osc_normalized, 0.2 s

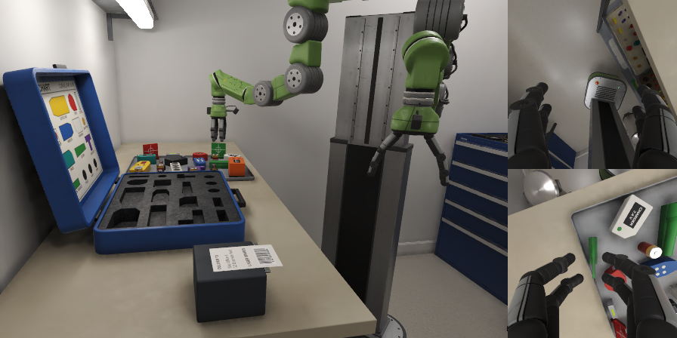R -7 -650 952, 0 0 -100, 85 52 0, 39, tips 18 -33 147, 18 22 147, -18 22 147, -18 -22 147. L 369 229 1026, 0 0 -100, 19 -98 0, 126, tips 18 74 147, 18 -74 147, -18 -74 147, -18 74 147. Base. Camera 1179 376 1225, -79 -55 -26, -58 82 3

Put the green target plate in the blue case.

[0.000, 0.000, 0.000, 0.000, 0.000, 0.000, 0.61, 0.000, 0.040, -0.006, 0.000, -0.011, -0.006, 0.000, -0.011, -0.006, 0.000, 0.010, -0.006, 0.000, 0.000, 0.000, 0.000, 0.000, 0.000, -1.00, 0.000, 0.000, 0.000, 0.000, 0.000, 0.000, 0.000, 0.000, 0.000, 0.000, 0.000, 0.000, 0.000, 0.000, 0.000]
